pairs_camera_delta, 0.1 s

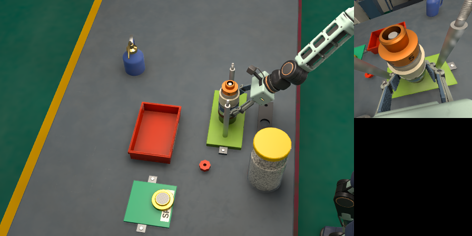R 195 -47 1668, -66 36 66, 17 -79 59, 74. Camera 1416, -4 -59 -80

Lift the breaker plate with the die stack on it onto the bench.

position x=-1 y=-14 z=-18 rotation rx=+0.5 ry=-0.7 rz=+0.5 grip=-9
